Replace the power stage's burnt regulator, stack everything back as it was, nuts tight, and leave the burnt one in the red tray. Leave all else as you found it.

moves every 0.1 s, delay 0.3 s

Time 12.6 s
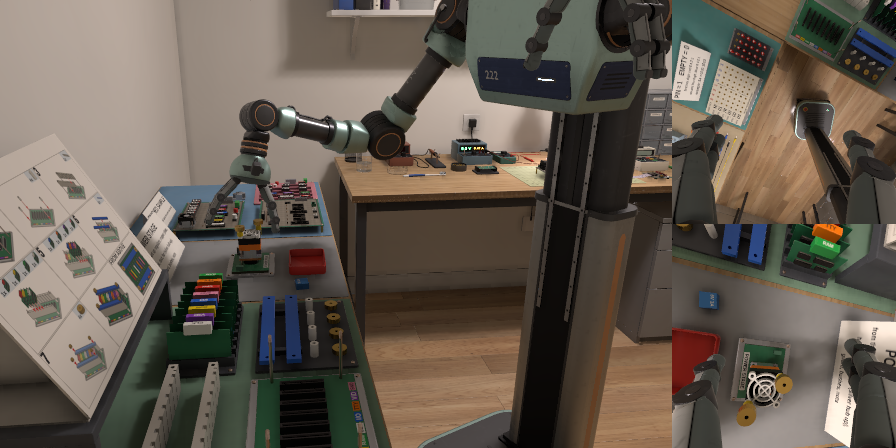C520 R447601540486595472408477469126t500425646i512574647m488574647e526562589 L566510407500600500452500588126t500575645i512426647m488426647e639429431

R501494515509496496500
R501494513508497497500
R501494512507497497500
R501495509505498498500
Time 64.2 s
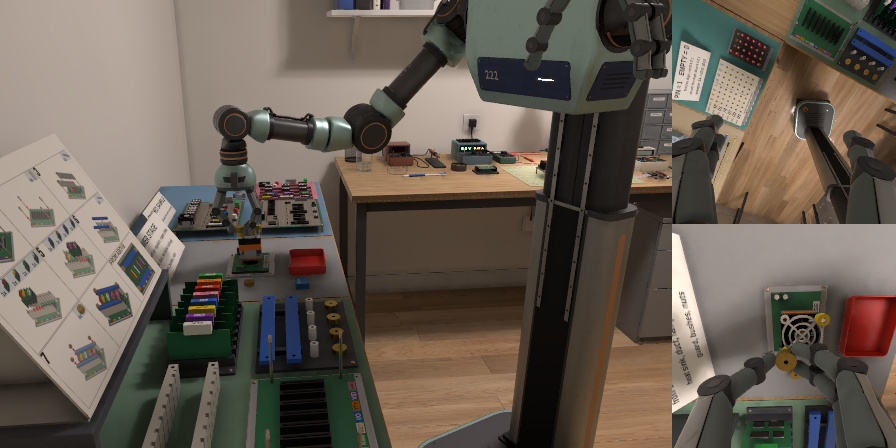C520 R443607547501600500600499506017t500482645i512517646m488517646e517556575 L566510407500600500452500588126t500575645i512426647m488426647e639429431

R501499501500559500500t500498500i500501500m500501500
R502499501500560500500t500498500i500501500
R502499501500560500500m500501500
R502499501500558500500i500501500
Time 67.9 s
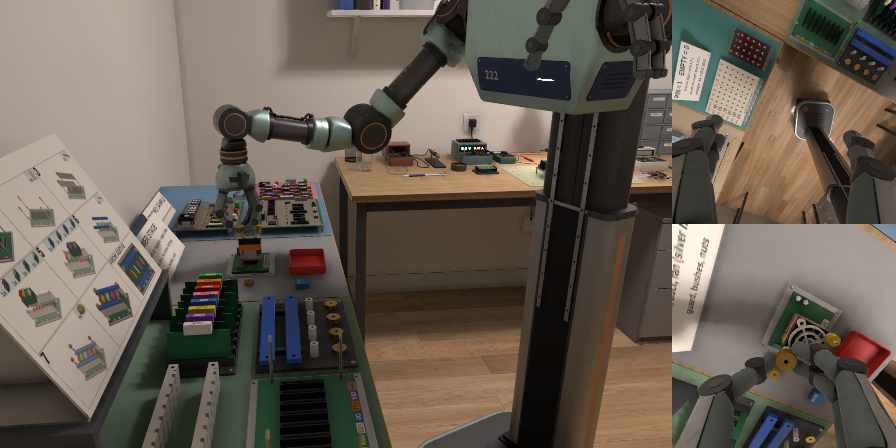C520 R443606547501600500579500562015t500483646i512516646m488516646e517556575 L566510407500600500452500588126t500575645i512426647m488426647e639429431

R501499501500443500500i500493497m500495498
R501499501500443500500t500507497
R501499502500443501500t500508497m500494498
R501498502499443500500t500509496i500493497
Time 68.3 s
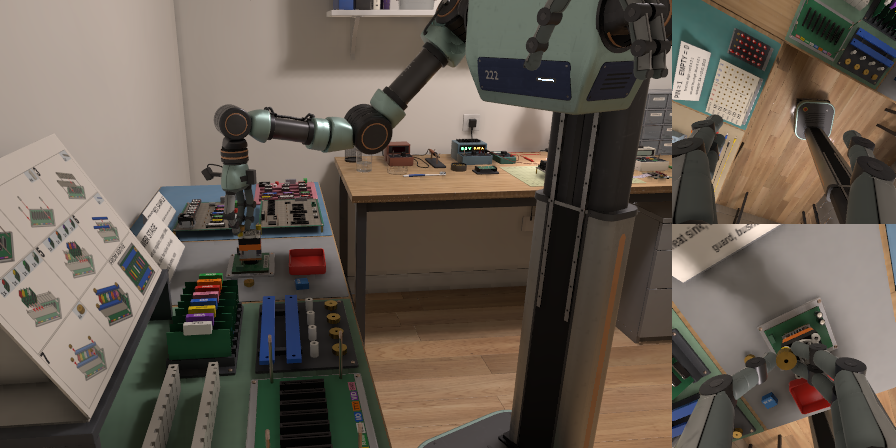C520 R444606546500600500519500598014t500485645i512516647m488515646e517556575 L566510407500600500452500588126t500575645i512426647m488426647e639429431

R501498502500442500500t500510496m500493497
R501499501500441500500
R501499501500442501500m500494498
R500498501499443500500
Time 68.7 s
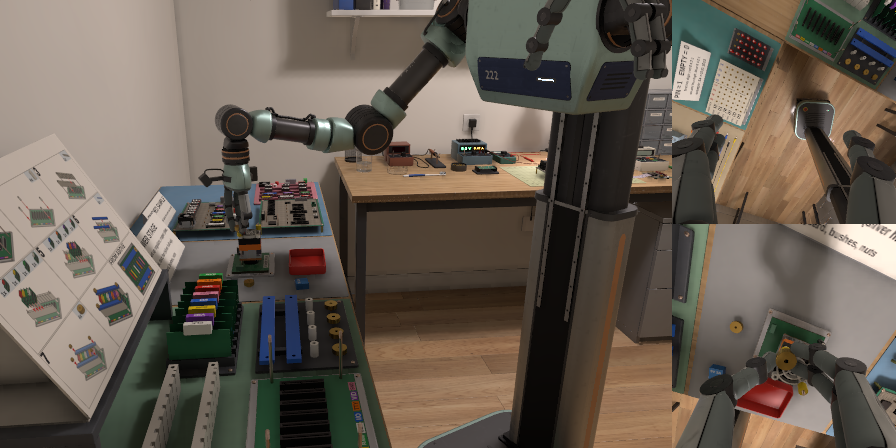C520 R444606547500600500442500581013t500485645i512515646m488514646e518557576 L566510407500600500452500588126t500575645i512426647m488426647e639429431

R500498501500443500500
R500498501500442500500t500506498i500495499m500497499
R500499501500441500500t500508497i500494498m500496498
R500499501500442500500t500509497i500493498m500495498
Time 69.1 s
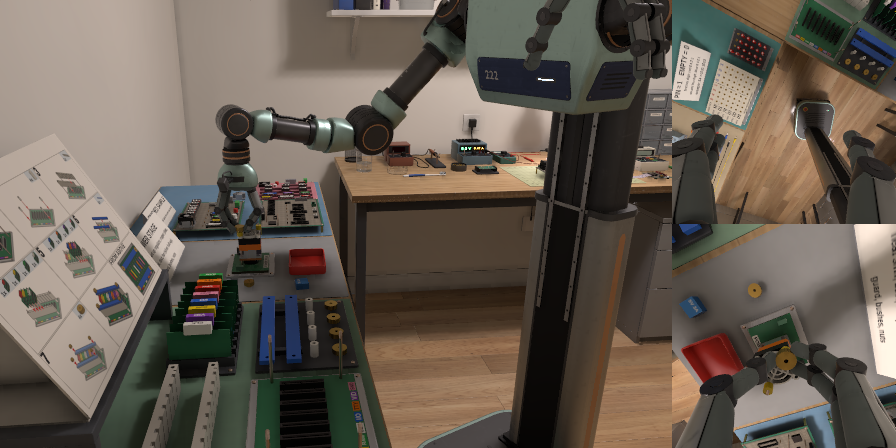C520 R444606547500600500401500512013t500485645i512515646m488514646e518557576 L566510407500600500452500588126t500575645i512426647m488426647e639429431

R500499501499442500500t500508497i500494498m500496499
R500498501499443500500t500509496i500493497m500495498
R500498500500443500500t500508497i500494498m500496499
R500499500500442501500t500507497
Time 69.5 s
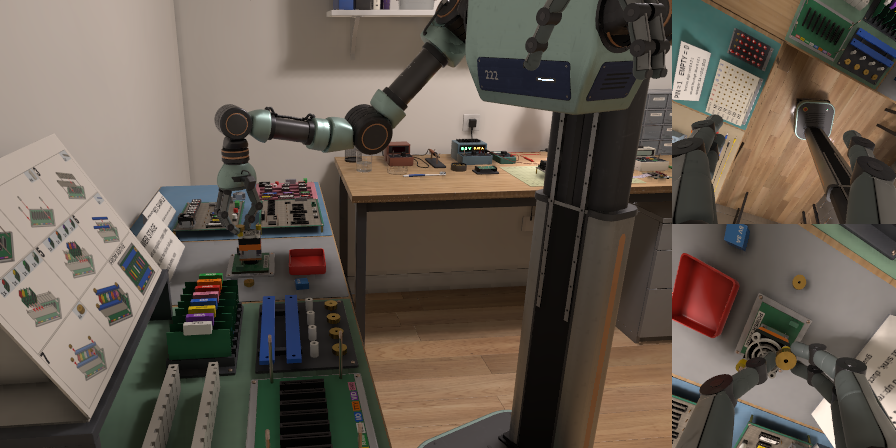C520 R444606547500600500425501434013t500485645i512515646m488514646e517557576 L566510407500600500452500588126t500575645i512426647m488426647e639429431

R501499500500443501500t500508497m500495498
R501498500500443500500t500509496i500492497
R501499500500441500500t500507497i500494498
R501499500500442500500t500509497i500493498
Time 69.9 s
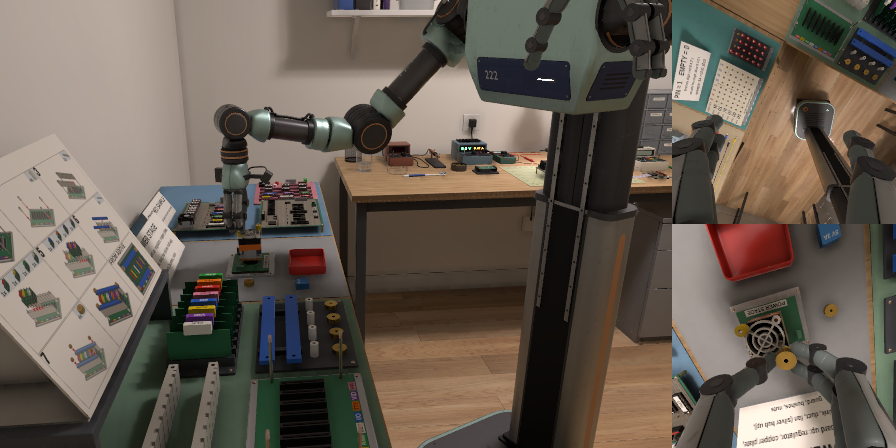C520 R443606547500600500498500400013t500485645i512516646m488514646e517556576 L566510407500600500452500588126t500575645i512426647m488426647e639429431

R501498500500442500500t500510496i500492497m500494498
R501498500500442500500t500508497i500493498m500495498
R501499500500443500500t500507498i500494498m500496499
R501499500500449501500t500508497m500495498
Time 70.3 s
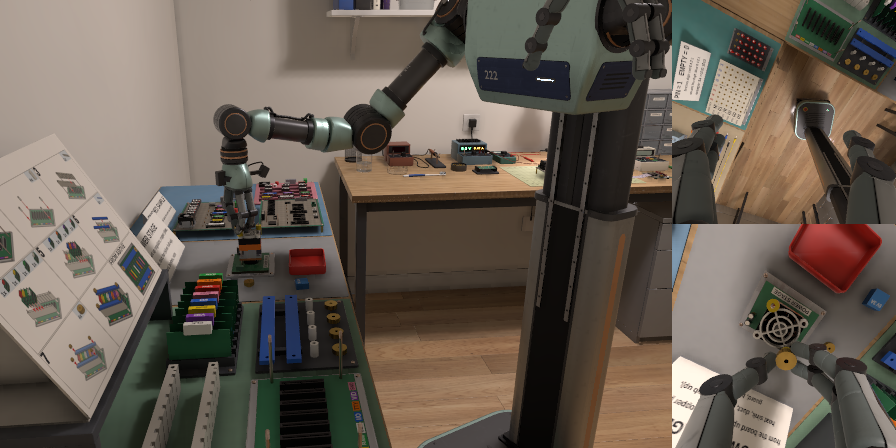C520 R443606547500600500572500430013t500485645i512516646m488514646e517556576 L566510407500600500452500588126t500575645i512426647m488426647e639429431

R501498501500459501500t500506498i500495498m500497499
R501499501500476500500
hold
Rt500508497i500494498m500495498
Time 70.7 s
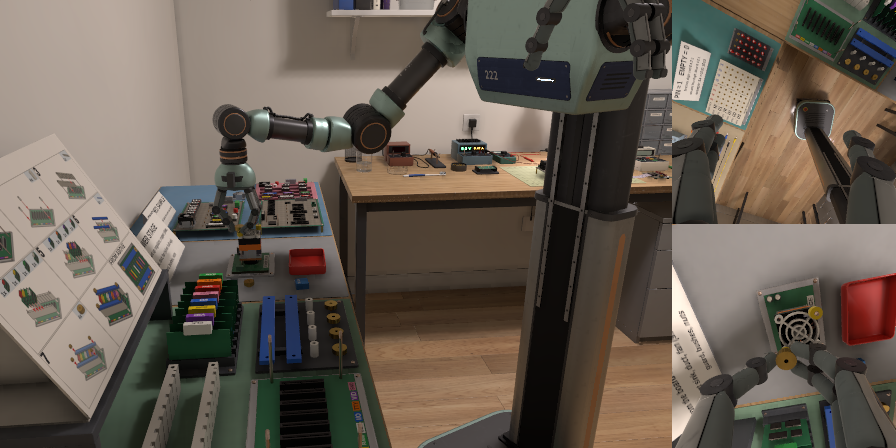C520 R443606547500600500600500502013t500485645i512516646m488514646e517556575 L566510407500600500452500588126t500575645i512426647m488426647e639429431

R501499501500500500500t500507497i500495498m500496498
Rt500505498i500496499m500497499
Rt500502500i500499500m500499500
R501498502500502500500t500499500i500501500m500501500
R501498502500506500500t500498500i500502500m500502500
R501499502500512500500t500497500i500503500m500504500
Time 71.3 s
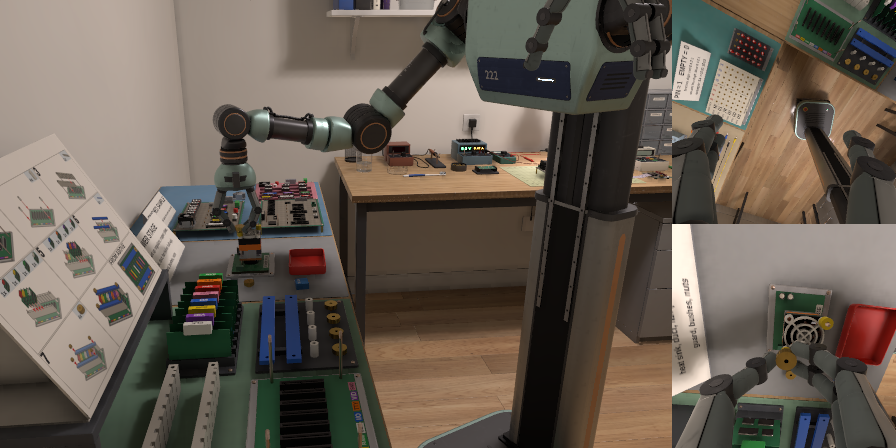C520 R443606547500600500597500523014t500485645i512516646m488514646e517556575 L566510407500600500452500588126t500575645i512426647m488426647e639429431

R501499501500524500500t500496500i500504500m500504500
R501499501500537500500i500503500
R501499501500548500500t500497500
R501499501500554500500m500501500
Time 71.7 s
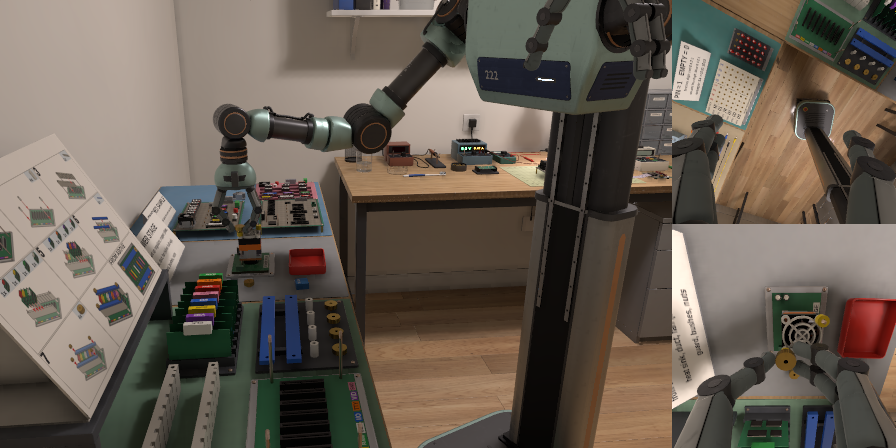C520 R443606547501600500599499511019t500482646i512518647m488517646e517556575 L566510407500600500452500588126t500575645i512426647m488426647e639429431

R501499502500559500500m500501500
R501499502500559500500
R502499501500558500500
R502499501500557500500
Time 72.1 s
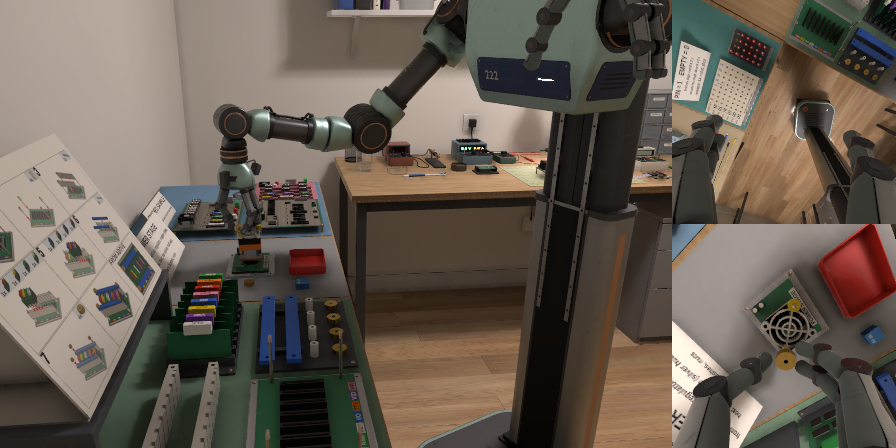C520 R443606547500600500583500444025t500478646i512521647m488520646e517556576 L566510407500600500452500588126t500575645i512426647m488426647e639429431

R502499501500559500500
R502499501500559500500
R502499500500559500500
R502499500500558500500
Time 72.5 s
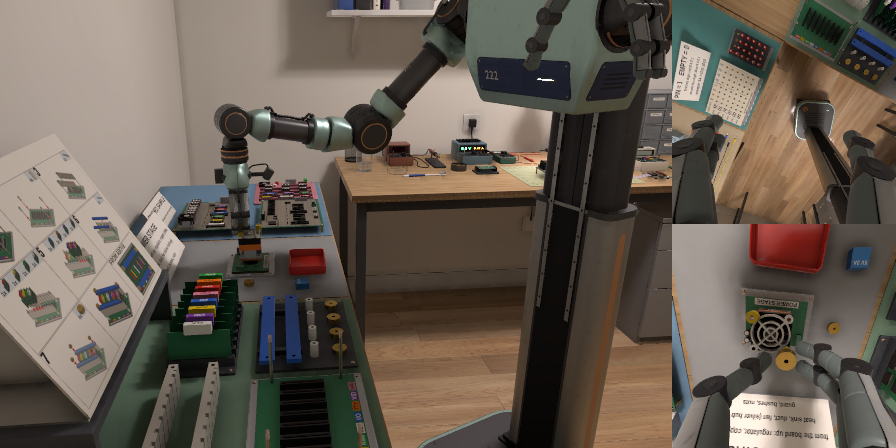C520 R443606548500600500514500401025t500478646i512521647m488520646e517556576 L566510407500600500452500588126t500575645i512426647m488426647e639429431

R502499500500559500500
R502499500500558500500
R501499500500558500500
R501499500500558500500
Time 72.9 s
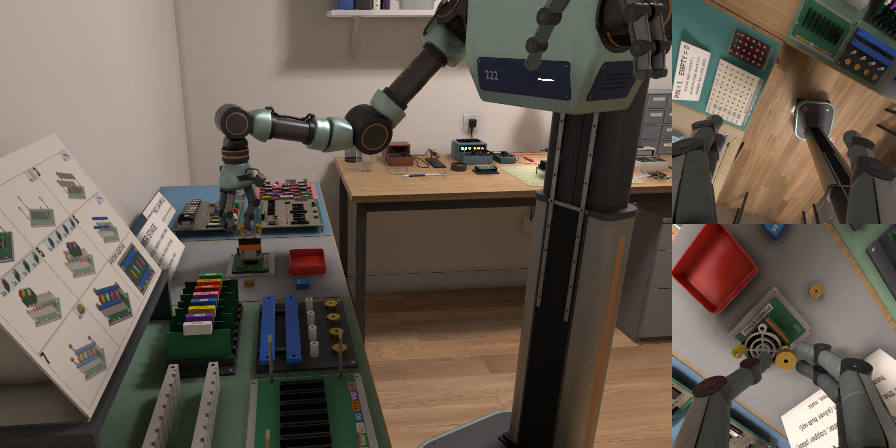C520 R444606547500600500435500424025t500478646i512521647m488520646e517557576 L566510407500600500452500588126t500575645i512426647m488426647e639429431

R501499499500558500500
R501499499500559500500
R500499500500559500500
R500499500500559500500
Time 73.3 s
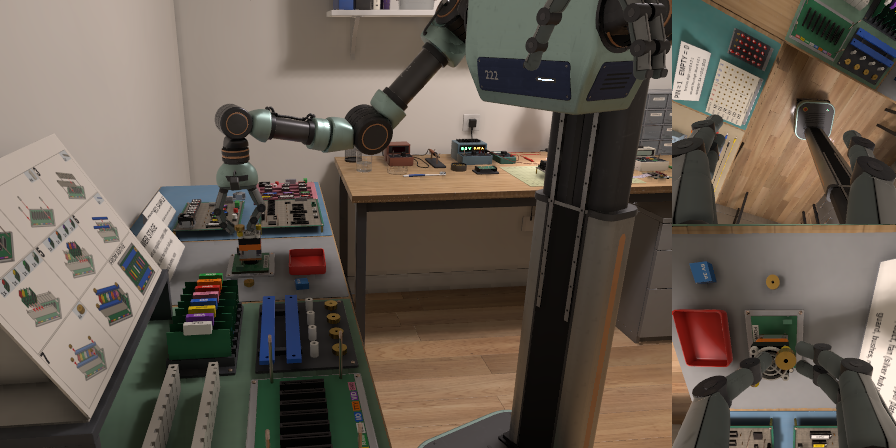C520 R444606547501600500400501496025t500478646i512521647m488520646e517557576 L566510407500600500452500588126t500575645i512426647m488426647e639429431

R500499500500559500500
R500499500500558500500
R500499501500557500500
R500499501500558500500
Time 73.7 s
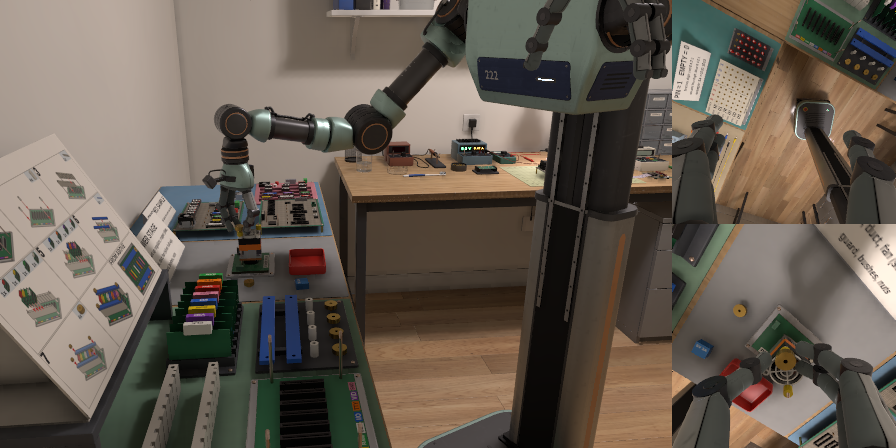C520 R444606547501600500431500573025t500478646i512521647m488520646e517557576 L566510407500600500452500588126t500575645i512426647m488426647e639429431

R500499501500558500500
R500499501500558500500
R500499501500558500500
R500499501500553500500
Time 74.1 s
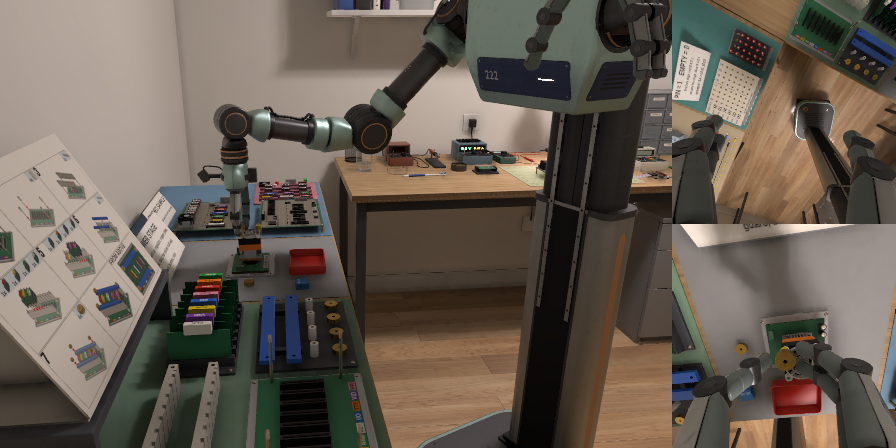C520 R443606546501600500507500600025t500478646i512521647m488520646e517556575 L566510407500600500452500588126t500575645i512426647m488426647e639429431

R500499501500545500500
R501499501500527500500
R501499501500511500500
hold
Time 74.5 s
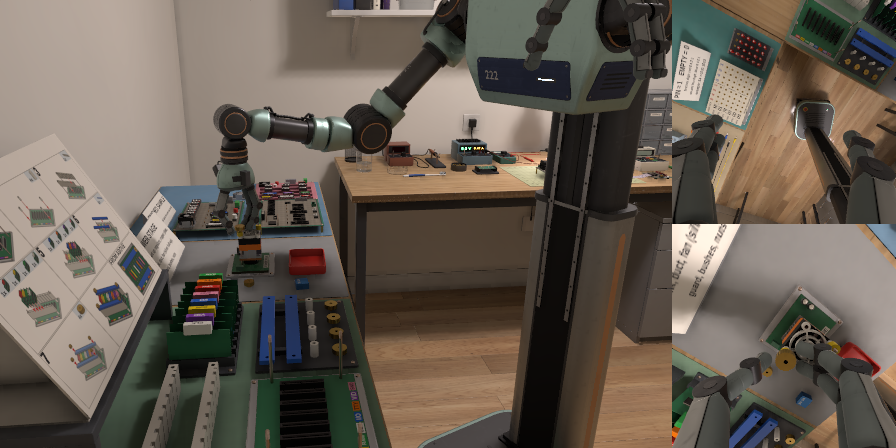C520 R443606547500600500575500566025t500478646i512521647m488520646e517556576 L566510407500600500452500588126t500575645i512426647m488426647e639429431

hold
Rt500506500i500495500m500496500
R501499500500499500500
R501499500500498500500t500506500i500495500m500496500
R501499500500495500500t500506500i500495500m500496500
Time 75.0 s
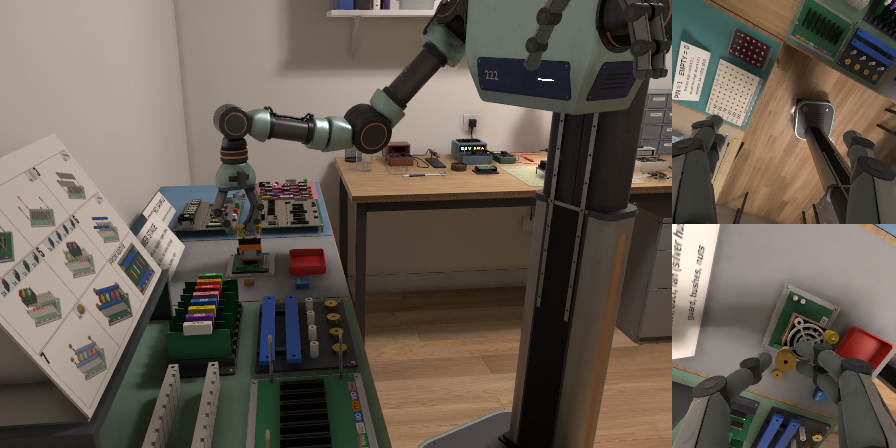C520 R443606547500600500585500552025t500478646i512521647m488520646e517556576 L566510407500600500452500588126t500575645i512426647m488426647e639429431

R501499501500483500500t500501499i500495500m500496500
R501499501500469500500t500502499i500499500m500501500
R502499500500456500500t500506497i500496498m500498499
R502499500500447501500t500511496i500494497m500495498
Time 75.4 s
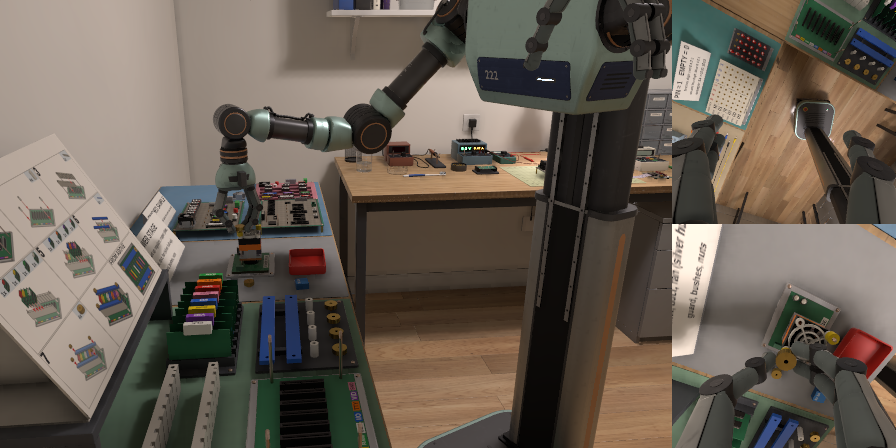C520 R443606547500600500583500555016t500484646i512516647m488517646e517556575 L566510407500600500452500588126t500575645i512426647m488426647e639429431

R502499500500442501500t500513495i500492497m500492497
R502499501500443500500
R502498502500442500500t500511496
R502498502500443500500i500492497
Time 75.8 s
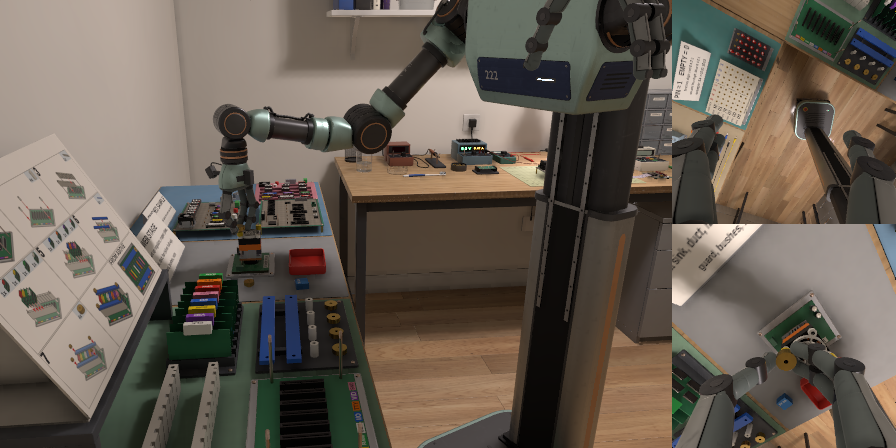C520 R443606546500600500539500592014t500485645i512515647m488516646e517556575 L566510407500600500452500588126t500575645i512426647m488426647e639429431

R502499502500443500500
R502499502500442500500
R501499502500441500500
R501498503500442500500
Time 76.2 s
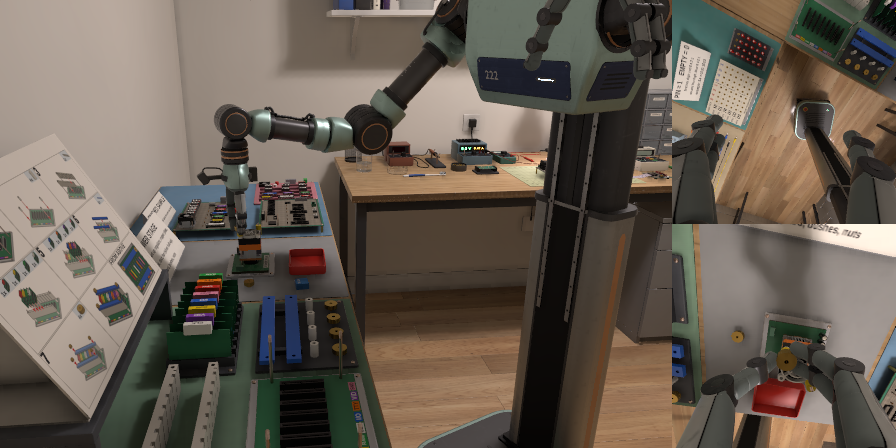C520 R444606546500600500459500591012t500485645i512514646m488515646e517557575 L566510407500600500452500588126t500575645i512426647m488426647e639429431

R501498503499442500500
R500499502499443501500
R500499502500443501500
R500498502500442501500
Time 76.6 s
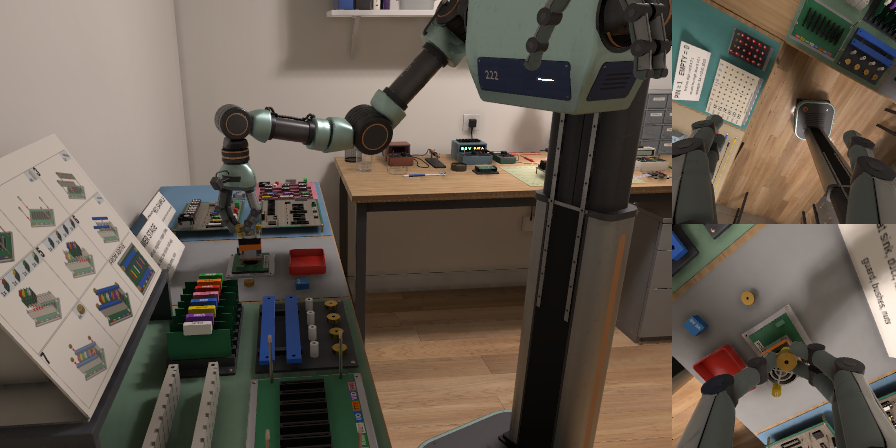C520 R444606547501600500405500531012t500485645i512514646m488515646e517557576 L566510407500600500452500588126t500575645i512426647m488426647e639429431

R499499502500442500500
R499499501500442500500
R499498501500442500500
R499498501500442500500
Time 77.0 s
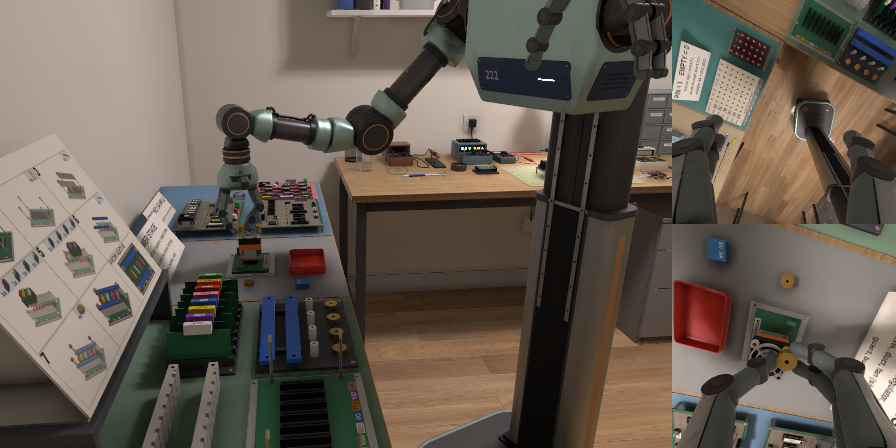C520 R444606547500600500413500452012t500486645i512514646m488515646e518557576 L566510407500600500452500588126t500575645i512426647m488426647e639429431

R499499501500442500500
R499499500500442500500
R500498500500441500500
R500499500499442500500
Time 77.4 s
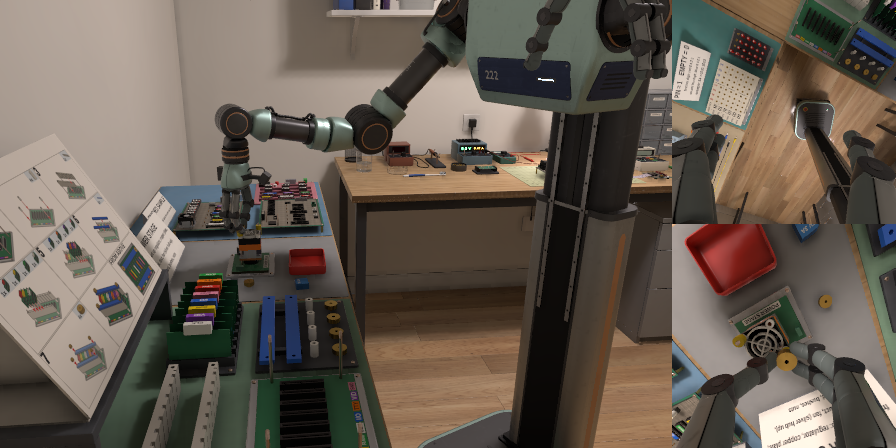C520 R444606548501600500476500403012t500486645i512514646m488515646e517557576 L566510407500600500452500588126t500575645i512426647m488426647e639429431

R500499499499441500500
R500498499500442501500
R501499499500443501500
R501499499500443500500
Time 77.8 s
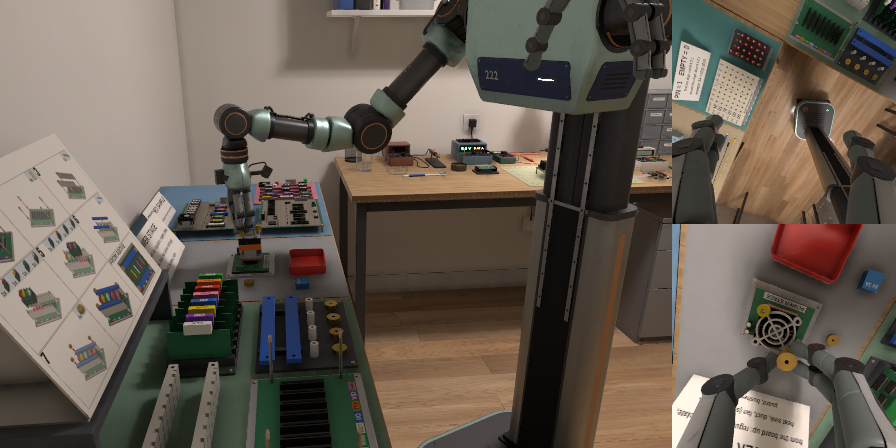C520 R443606548501600500556500417012t500486645i512514646m488515646e517556576 L566510407500600500452500588126t500575645i512426647m488426647e639429431

R501499499500450500500
R501499500500459500500
R502498500500476500500
R502498501500490500500
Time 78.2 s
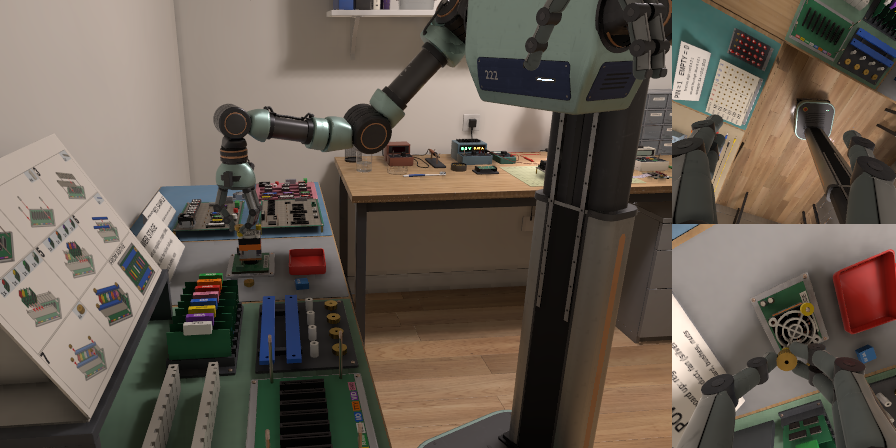C520 R443606547500600500599500485012t500486645i512514646m488515646e517556576 L566510407500600500452500588126t500575645i512426647m488426647e639429431

hold
hold
R501499501500501500500t500508497i500494498m500495498
R501499500500503500500t500503499i500498499m500498499
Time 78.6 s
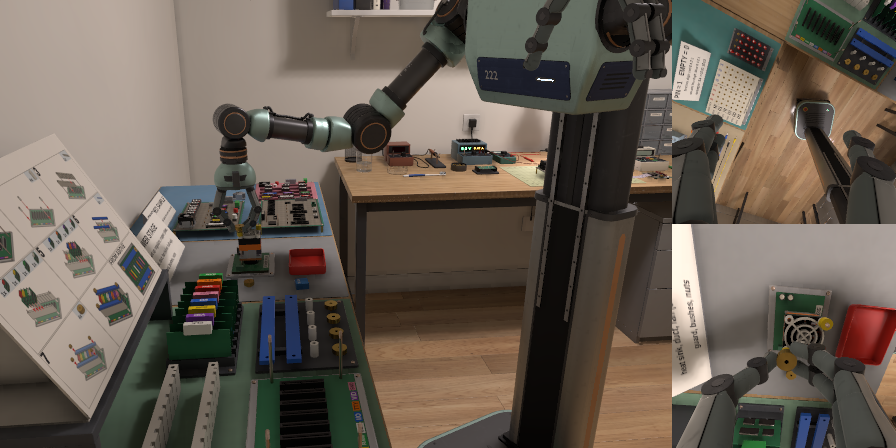C520 R443606547500600500597500523012t500486645i512514646m488515646e517556575 L566510407500600500452500588126t500575645i512426647m488426647e639429431

R502499500500506500500t500499500i500501500m500501500
R502499501500512500500t500498500i500502500m500502500
R501499501500524500500t500497500i500503500m500503500
R501499501500537500500t500496500i500505500m500504500
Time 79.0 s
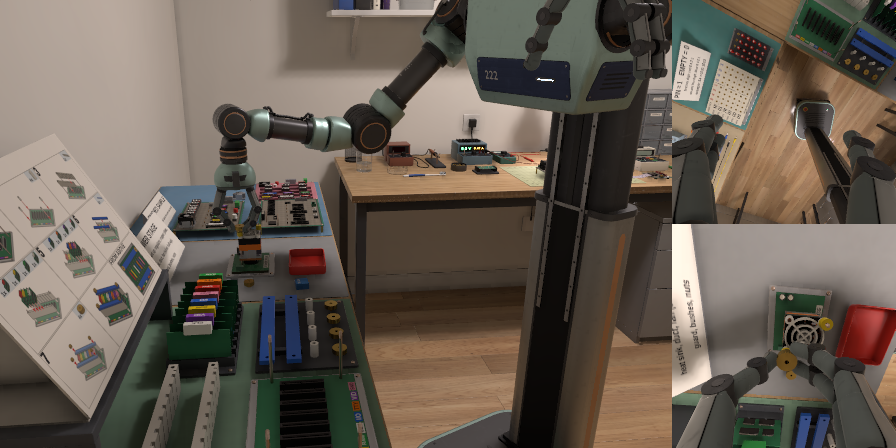C520 R443606547500600500598500522013t500485646i512515646m488516646e517556575 L566510407500600500452500588126t500575645i512426647m488426647e639429431

R501499502500548500500t500494499
R501499502500555500500t500496499
R501499502500557500500t500498500
R501499501500558500500
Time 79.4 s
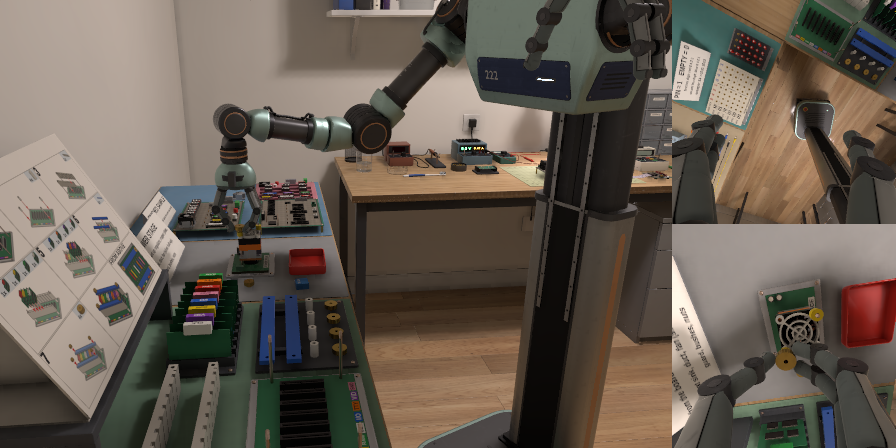C520 R443606547500600500599500490020t500482646i512518647m488519646e517556575 L566510407500600500452500588126t500575645i512426647m488426647e639429431

R502499501500558500500
R502499501500558500500
R502499501500558500500
R502499501500559500500
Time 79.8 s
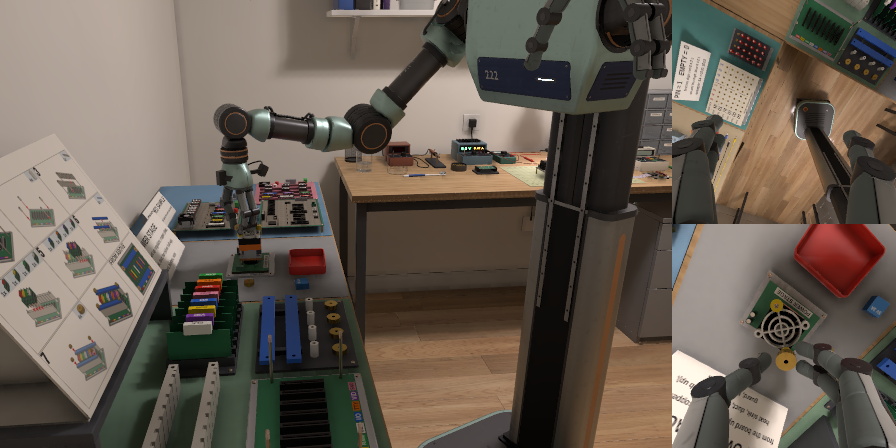C520 R443606547500600500561500421026t500478645i512521647m488521646e517556576 L566510407500600500452500588126t500575645i512426647m488426647e639429431

R502499501500559500500
R502499500500558500500
R501499500500558500500
R501499500500558500500
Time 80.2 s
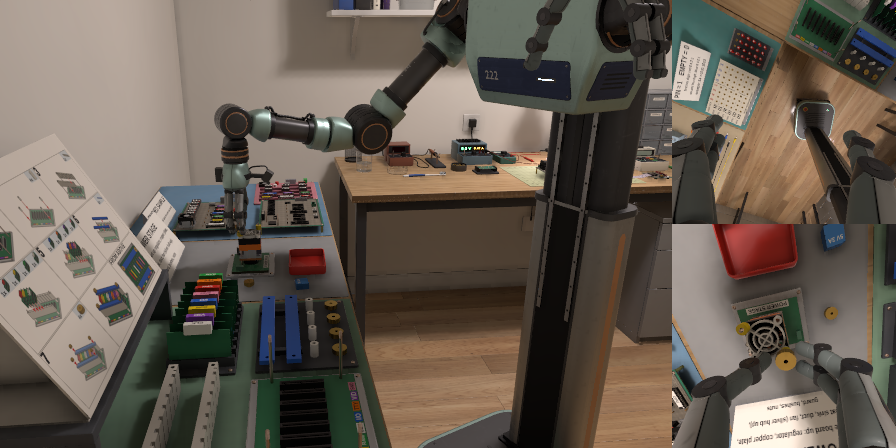C520 R444606547500600500482500402026t500478646i512521647m488521646e517557576 L566510407500600500452500588126t500575645i512426647m488426647e639429431

R501499500500558500500
R501499499500559500500
R501499499500558500500
R501499500500557501500
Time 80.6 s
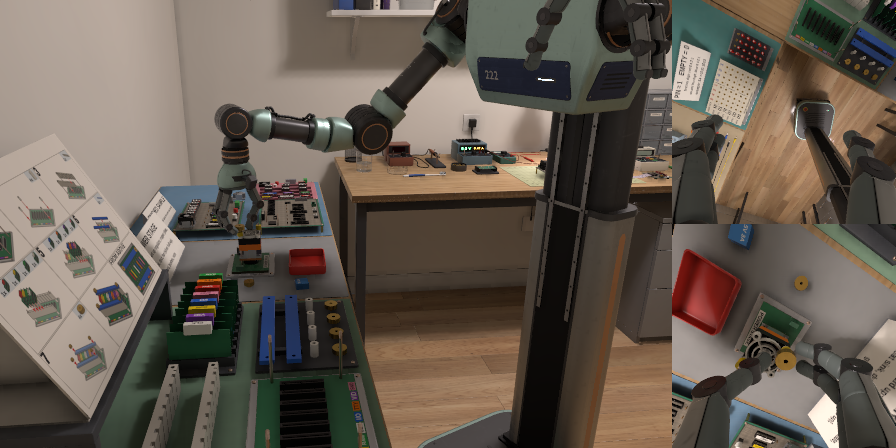C520 R444606547501600500415501447026t500478646i512521647m488521646e517557576 L566510407500600500452500588126t500575645i512426647m488426647e639429431

R501499500500558501500
R501499500500559500500
R500498500499558500500
R500499500500558500500
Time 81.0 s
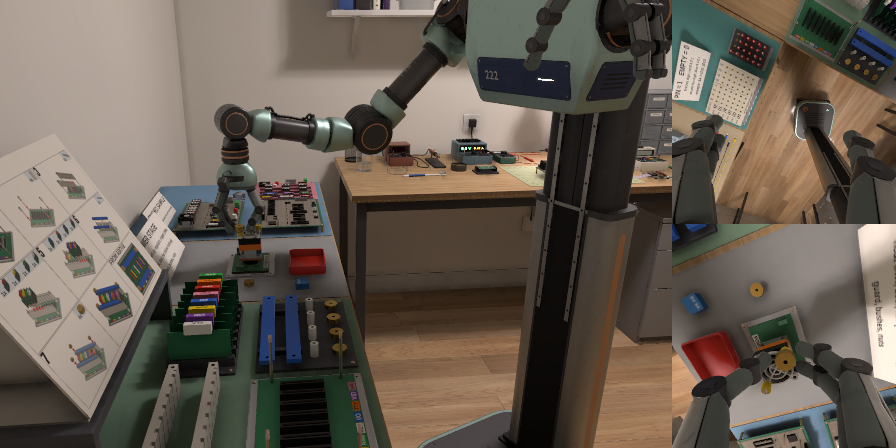C520 R444606547500600500404500528026t500478646i512521647m488521646e517557576 L566510407500600500452500588126t500575645i512426647m488426647e639429431

R500499501500558500500
R500499501500559500500
R500499501500558500500
R500499501500558500500
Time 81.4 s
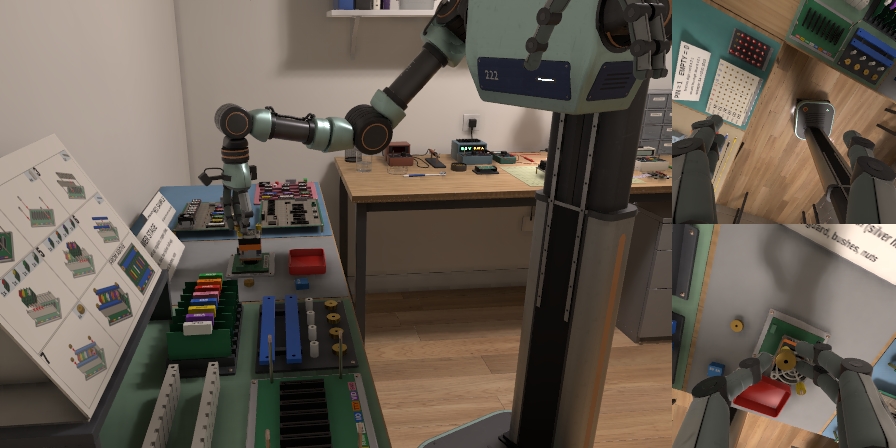C520 R444606546500600500456500590026t500478646i512521647m488521646e517557575 L566510407500600500452500588126t500575645i512426647m488426647e639429431

R500499501500558500500
R500499501500552500500
R500499501500544500500
R500499501500527500500
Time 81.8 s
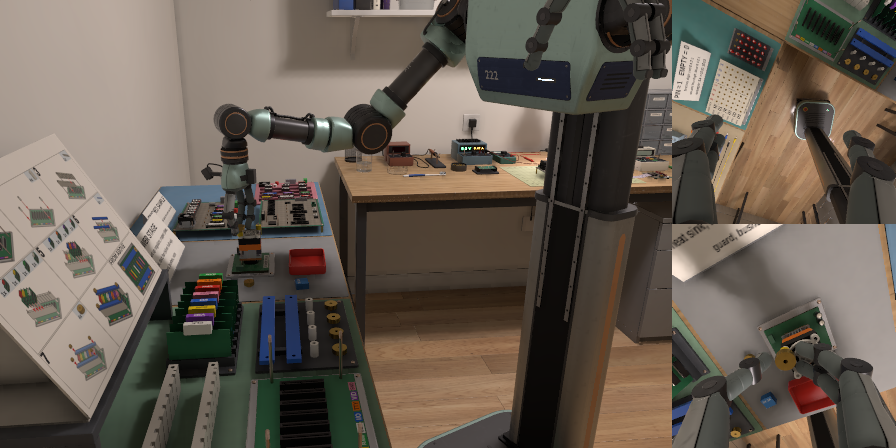C520 R443606546500600500538500593026t500478646i512521647m488521646e517556575 L566510407500600500452500588126t500575645i512426647m488426647e639429431

R501499501500511500500
hold
hold
Rt500503500i500497500m500499501
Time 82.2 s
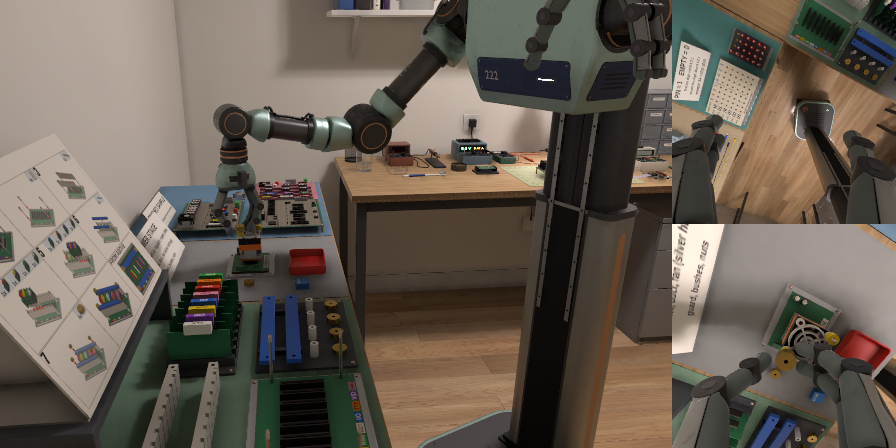C520 R443606547500600500584500554026t500478646i512521647m488521646e517556575 L566510407500600500452500588126t500575645i512426647m488426647e639429431

R501499501500499500500t500506500i500495500m500496501
R501499501500498500500i500495500m500496500
R501499500500495500500t500506500i500495500m500494500
R501499500500483500500t500503500i500495500m500494500
R501499500500469500500t500500499i500498500m500495500
